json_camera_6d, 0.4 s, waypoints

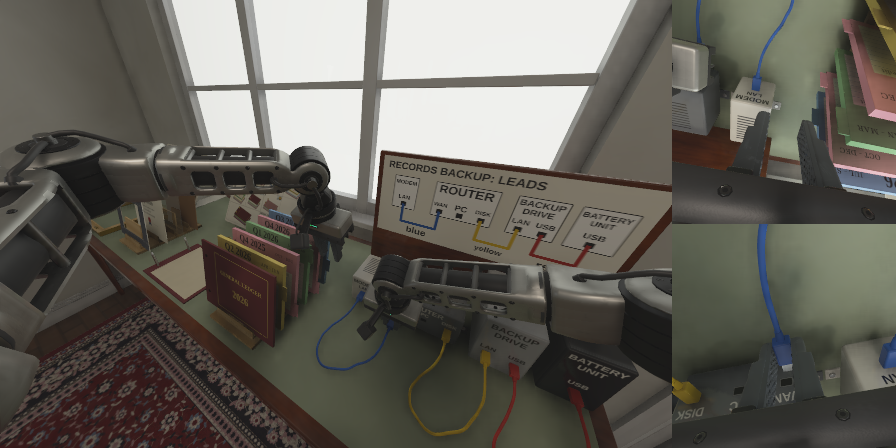R 134 235 538, 16 69 71, -85 -26 45, 15. L -12 63 497, 15 71 69, -85 -27 46, 28. Base. Camera 522, 0 -87 -50
{"right": {"position": [0.134, 0.235, 0.538], "rotation": [-0.499, 0.675, -0.544, -0.851, -0.264, 0.453], "gripper": 0.015}, "left": {"position": [-0.012, 0.063, 0.497], "rotation": [-0.508, 0.654, -0.560, -0.848, -0.266, 0.458], "gripper": 0.028}, "base": [0.000, 0.000, 0.000]}

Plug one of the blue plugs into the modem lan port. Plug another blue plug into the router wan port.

{"right": {"position": [0.149, 0.230, 0.548], "rotation": [-0.506, 0.672, -0.540, -0.847, -0.268, 0.460], "gripper": 0.000}, "left": {"position": [-0.012, 0.063, 0.498], "rotation": [-0.507, 0.654, -0.561, -0.848, -0.265, 0.458], "gripper": 0.028}, "base": [0.000, 0.000, 0.000]}
